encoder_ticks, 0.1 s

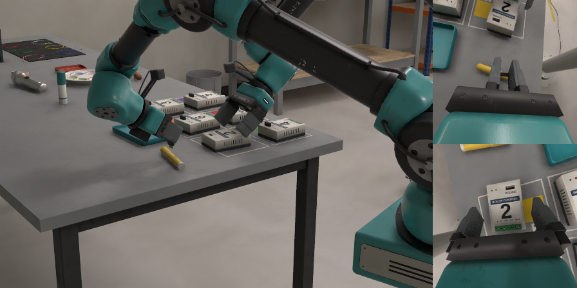R joints 0 49 96 56 29 62, 650 -103 53, 28 68 -68, 92 -39 -1, 94. L joints -2 60 70 36 68 60, 690 77 70, -22 -79 -57, -97 26 0, 17. Camera -308 1214 563, 57 -75 -33, -79 -61 0
2044,2605,3141,2684,2376,2750,94,2025,2733,2843,2463,2824,2731,17

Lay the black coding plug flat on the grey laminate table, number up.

2043,2575,3155,2660,2386,2778,94,2067,2729,2844,2478,2832,2705,14
